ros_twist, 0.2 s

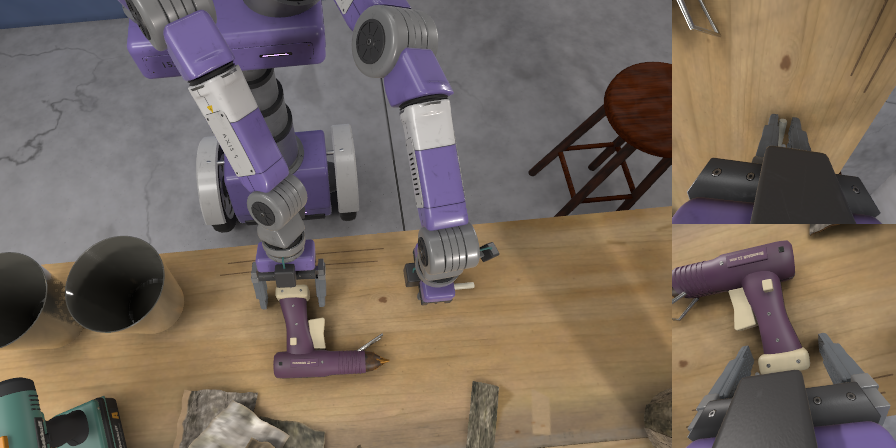R 616 87 19, 47 -2 -88, -5 -100 0, 94. L 618 328 12, 1 0 -100, -100 0 -1, 18. Camera 815 172 864, -37 1 -93, 9 100 -3

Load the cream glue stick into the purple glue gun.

right_twist: {linear: {x: 0.000, y: 0.000, z: 0.000}, angular: {x: 0.00, y: 0.00, z: 0.00}}
right_gripper: {position: 0.054}
left_twist: {linear: {x: 0.000, y: 0.000, z: 0.000}, angular: {x: 0.00, y: 0.00, z: 0.00}}
left_gripper: {position: 0.000}
